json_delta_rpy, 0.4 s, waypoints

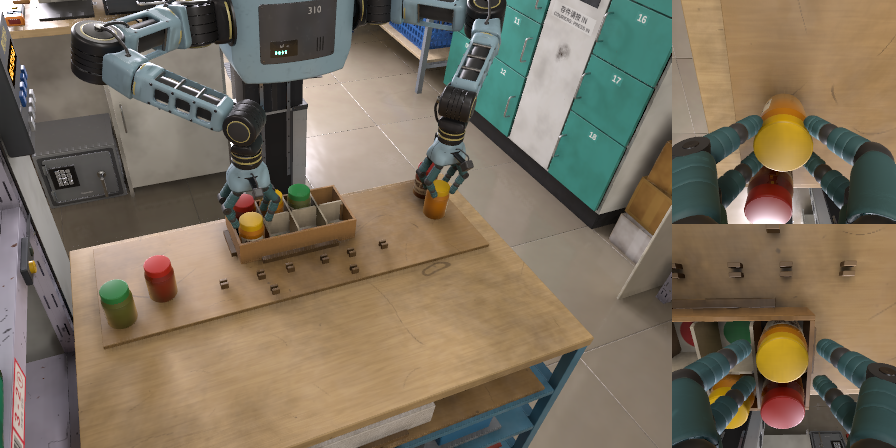R 439 -244 115, 0 -1 -100, -6 -100 1, 54, tips 19 -35 131, 19 35 131, -19 35 131, -19 -35 131. L 484 214 92, 0 0 -100, -6 -100 0, 33, tips 19 24 130, 19 -25 130, -19 -25 131, -19 24 131. Base. Camera 1296 -497 855, -67 36 -65, 43 90 5

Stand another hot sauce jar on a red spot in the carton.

{"right": {"position": {"x": 25.0, "y": -103.8, "z": 28.5}, "rotation": {"roll": 0.0, "pitch": 0.1, "yaw": 0.0}, "thumb": {"thumb_x": -0.1, "thumb_y": -0.9, "thumb_z": 0.0}, "index": {"index_x": 0.0, "index_y": 0.7, "index_z": -0.1}, "middle": {"middle_x": 0.0, "middle_y": 2.3, "middle_z": -0.1}, "ring": {"ring_x": 0.0, "ring_y": -1.2, "ring_z": 0.0}}, "left": {"position": {"x": -3.3, "y": -31.7, "z": 60.6}, "rotation": {"roll": 0.0, "pitch": -0.1, "yaw": 0.0}, "grip": 0.15, "thumb": {"thumb_x": 0.3, "thumb_y": -20.4, "thumb_z": -7.2}, "index": {"index_x": 0.0, "index_y": 30.8, "index_z": -13.0}, "middle": {"middle_x": 0.0, "middle_y": 32.0, "middle_z": -14.0}, "ring": {"ring_x": 0.0, "ring_y": -31.1, "ring_z": -14.0}}, "base": {"forward": -0.1, "left": -0.2, "turn_left": 0.0}}
